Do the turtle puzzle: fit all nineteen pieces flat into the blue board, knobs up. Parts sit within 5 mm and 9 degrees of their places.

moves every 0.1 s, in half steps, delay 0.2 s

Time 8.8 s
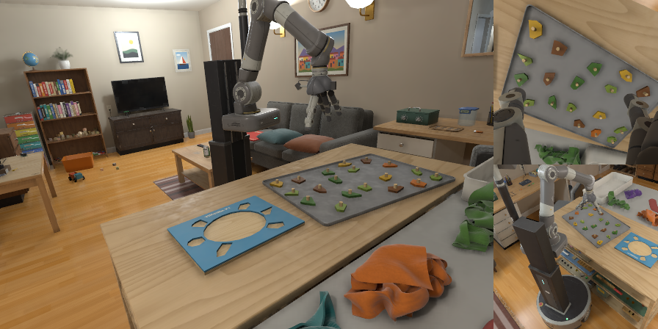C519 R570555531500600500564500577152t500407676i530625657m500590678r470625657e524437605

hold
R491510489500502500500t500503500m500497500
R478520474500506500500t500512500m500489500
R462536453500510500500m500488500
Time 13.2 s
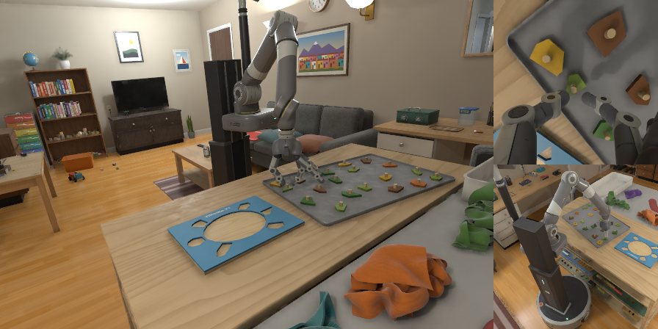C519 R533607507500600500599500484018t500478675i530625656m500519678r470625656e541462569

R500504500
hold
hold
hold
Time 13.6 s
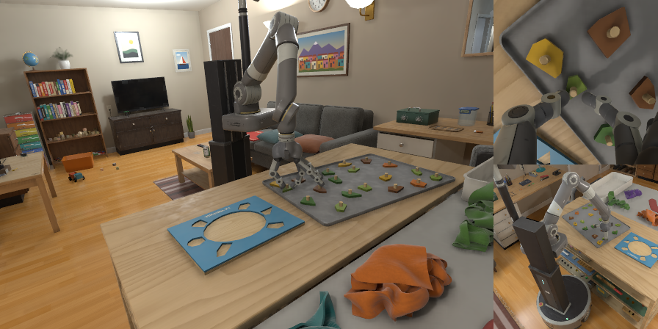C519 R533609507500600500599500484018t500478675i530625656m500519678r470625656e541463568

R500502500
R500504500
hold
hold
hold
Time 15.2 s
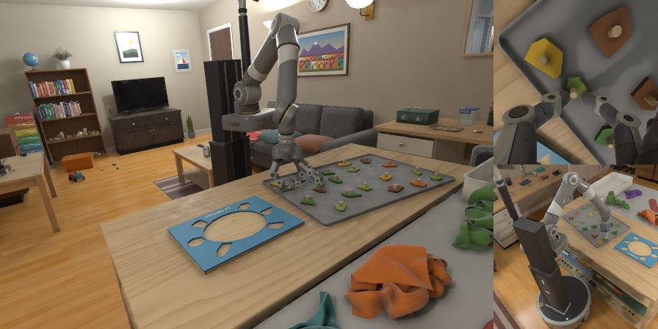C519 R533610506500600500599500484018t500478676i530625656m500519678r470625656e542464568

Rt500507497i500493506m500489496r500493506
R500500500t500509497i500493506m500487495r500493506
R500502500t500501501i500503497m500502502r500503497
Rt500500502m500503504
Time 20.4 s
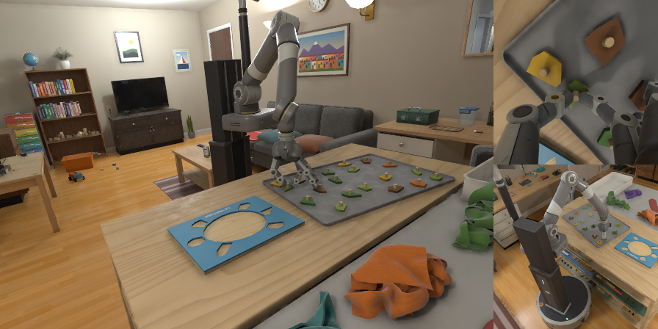C519 R533609510500600500597500478007t500484675i530606671m500514676r470606671e542462570

R493458489500524500500
R490462479500540500500i500498501r500498501
R486470471502556500500
R483480465502564500500i500497501r500497501e526522494
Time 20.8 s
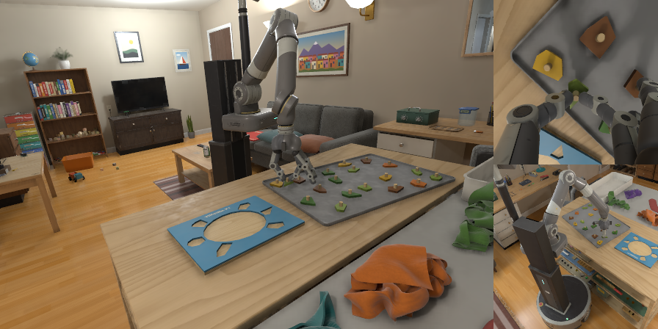C519 R533601509500600499595500469007t500484675i530601674m500514677r470601674e542458574

R481490463500570500500
R481496463500570500500
R481498461500570500500i500497501r500497501
R481500461500570500500
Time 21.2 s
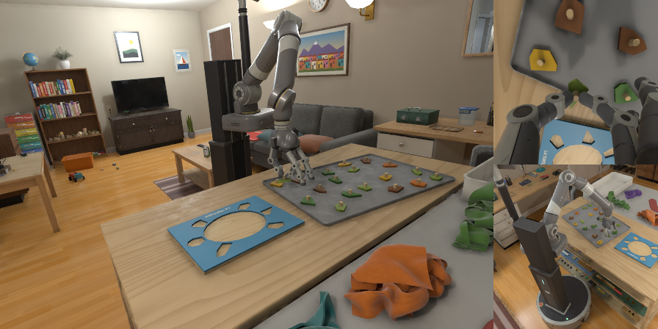C519 R529597502500600500569500428007t500484675i530598675m500514677r470598675e546462574

R481500463500570500500
R481500463500572500500e527542482
R481500463498572500500
R483502463498570500500
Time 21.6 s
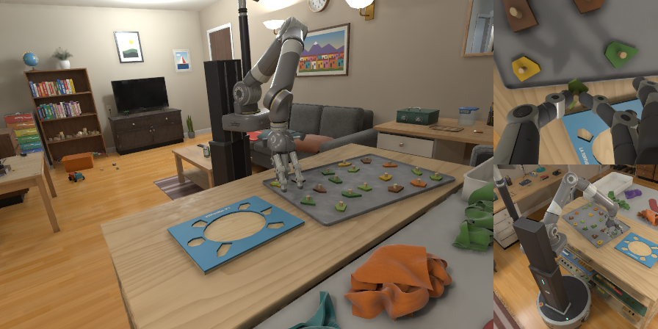C519 R525596493500600501521500402007t500484675i530595676m500514677r470595676e551470569

R481500463500570500500
R479500464500570500500
R481500463498570500500
R481500463498570500500e512550477
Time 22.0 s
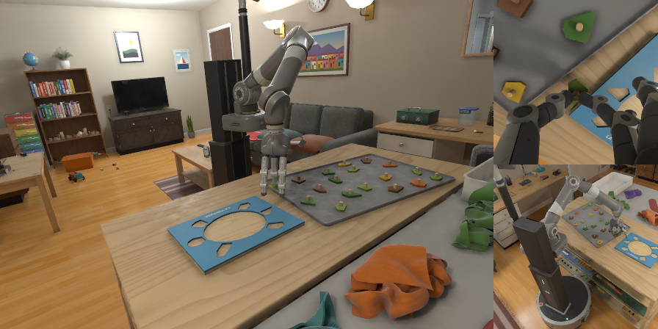C519 R521596485500600501466501406007t500484675i530595676m500514677r470595676e555480564

R481500463500570500500
R481502463500570500500
R481500463498570500500
R481502463498572500500
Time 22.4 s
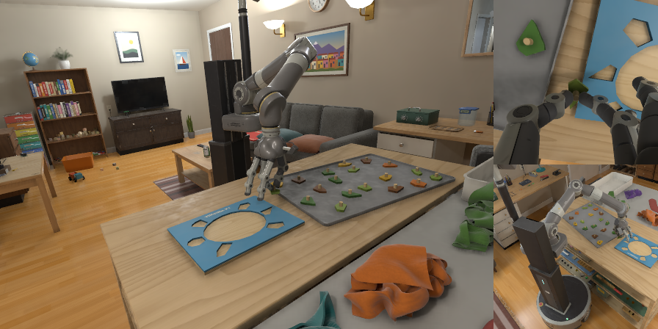C519 R517596477500600501422500437007t500484675i530595676m500514677r470595676e557490559

R481504463500570500500
R483508465500566500500e492550475
R483512469498562500500e494548478
R488516477498546500500e493536483
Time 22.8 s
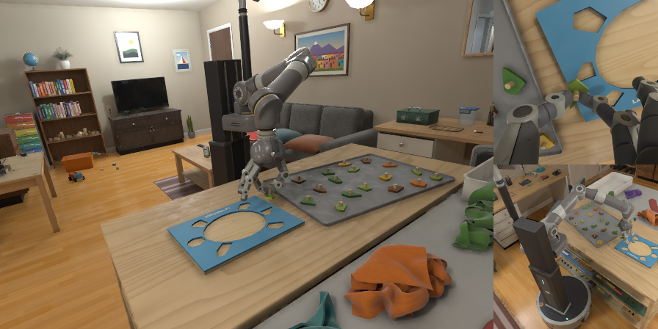C519 R512597469500600501401500487007t500484675i530595676m500514677r470595676e556500552

R491516485498528498500e493524489
R495512492498514498500
hold
hold
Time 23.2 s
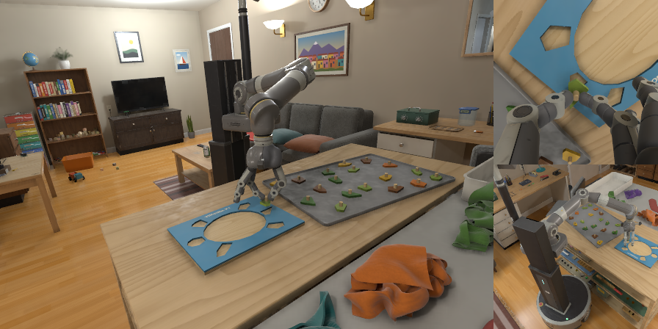C519 R509600463500600501403500524007t500484675i530595676m500514677r470595676e554509548

hold
hold
R500512504500504500500
R500524506500508500500
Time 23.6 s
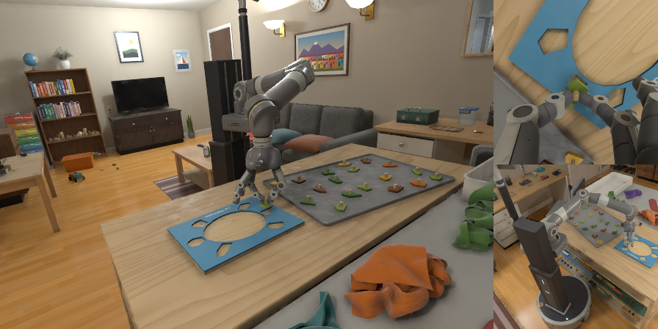C519 R509601463500600500403500526007t500484675i530595676m500514677r470595676e554509548

R500526504
R500522500
R500516500
R500512500
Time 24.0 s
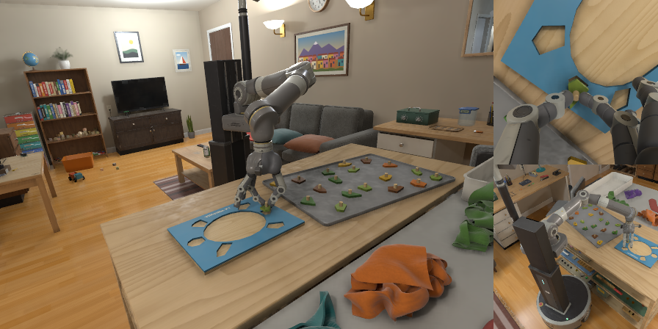C519 R510605463500600500404500529007t500484675i530595676m500514677r470595676e554512548

R500510500
R500510500
hold
hold
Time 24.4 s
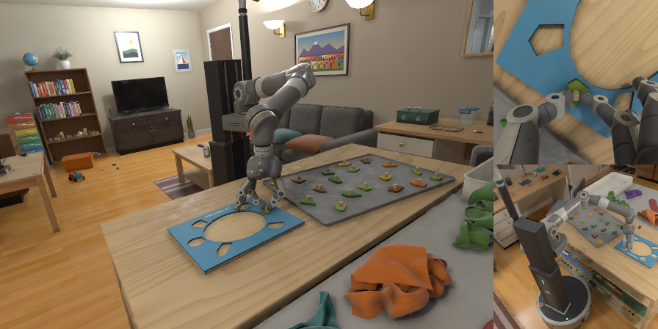C519 R510608463501600500404501529007t500484675i530595676m500514677r470595676e554513548

Rt500505498m500491497
Rt500502499m500497499
Rt500499500m500501500
Rt500498500m500502500
Rt500498500
hold
R500496500t500498500m500502500
R500482500t500499500
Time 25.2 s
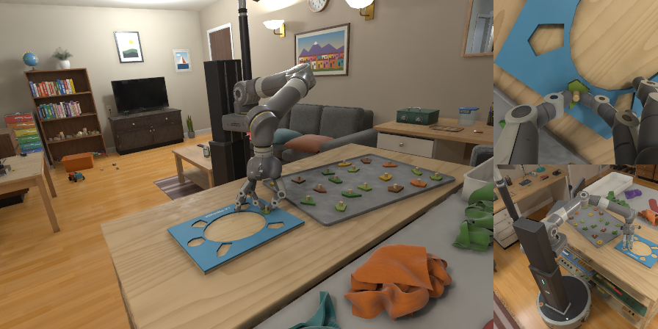C519 R510609463500600500404501529011t500482675i530595676m500516677r470595676e554514548

R502466500t500498500i500510495r500510495
R518456503500498500500t500498500i500519489m500501501r500519489
R540454503500496500500t500497500i500520488m500501501r500520488
R574460502500492502500i500518488m500501501r500518488
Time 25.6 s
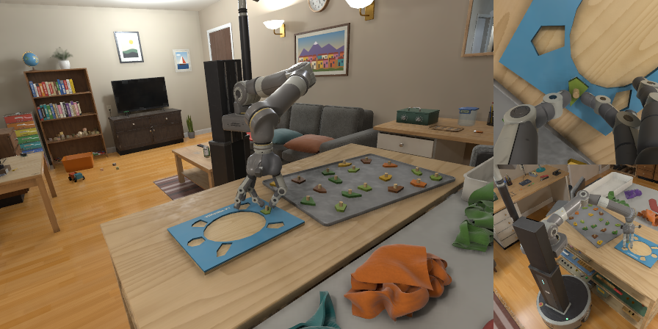C519 R510605463500600500404501529014t500481675i530597675m500518677r470597675e554511548

R601468504502488502500i500511492m500501500r500511492e539492535
R617478505502484500500i500507494m500501500r500507494e541500537
R623488504500482500500
R625498504500484500500i500503498r500503498
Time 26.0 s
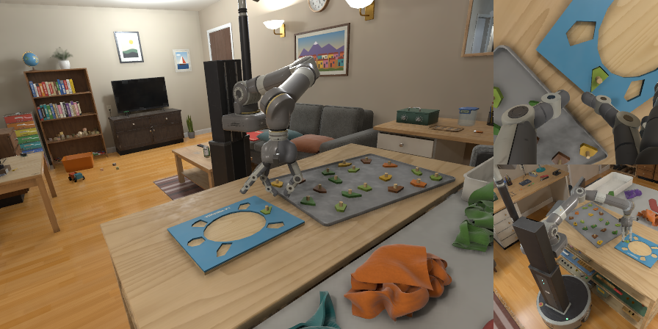C519 R525596464500600500403500523018t500478675i530621661m500519678r470621661e561507554

R625502504500484498500
R619508505500484498500
R607512505500486500500
R581516504500490500500i500502498e515526509
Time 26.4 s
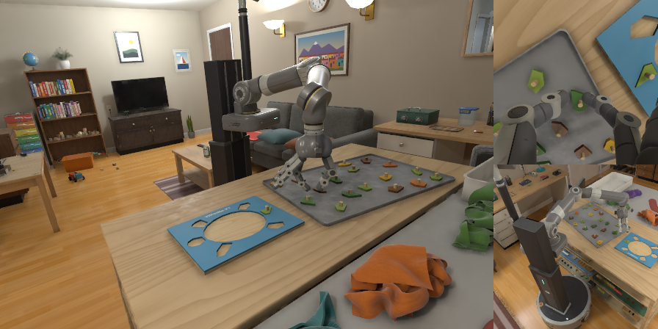C519 R552595465500600500401500510019t500478675i530625657m500520678r470624657e568508561

R552518502500494498500
R524510500
hold
R500500500
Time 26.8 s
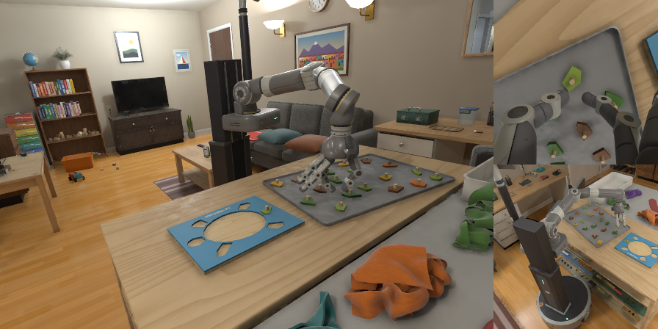C519 R571598466499600500400499502019t500478675i530623659m500520678r470624657e572513563

hold
hold
hold
hold
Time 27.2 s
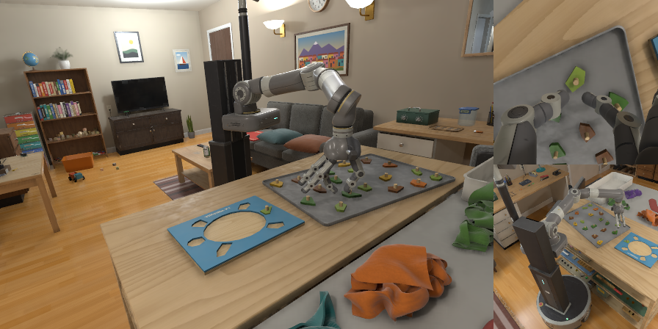C519 R572598466500600500400500502019t500478675i530623659m500520678r470624657e572513563

R498498498
hold
hold
hold
R502522496
